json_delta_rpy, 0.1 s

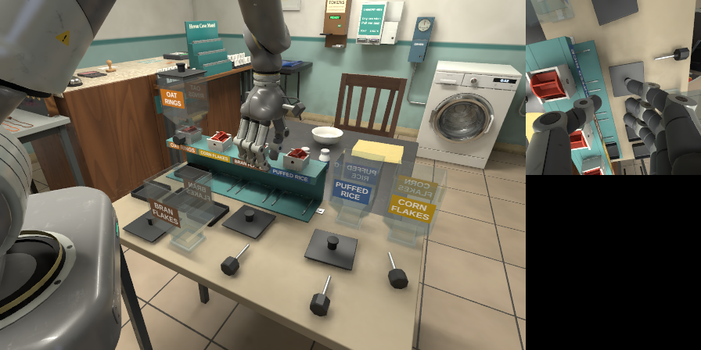R 506 317 193, -1 -1 -100, -92 -39 1, 37, tips 0 -31 176, 30 29 178, 0 30 178, -30 29 178. Base. Camera 224 -300 512, 35 80 -48, 91 -40 0

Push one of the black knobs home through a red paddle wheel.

{"arm": {"position": {"x": 8.2, "y": -22.1, "z": -5.3}, "rotation": {"roll": 0.1, "pitch": 0.0, "yaw": -1.1}}}
